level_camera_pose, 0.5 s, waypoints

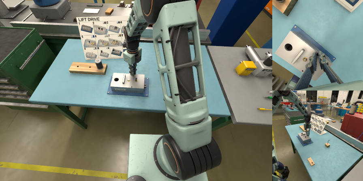R -20 605 532, 0 100 0, 63 0 77, 9. Base. Camera 693, 0 84 54, 100 0 0
R495651383500600500563500577009 B500500500

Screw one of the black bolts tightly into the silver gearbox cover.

R495652383500600500563500578024
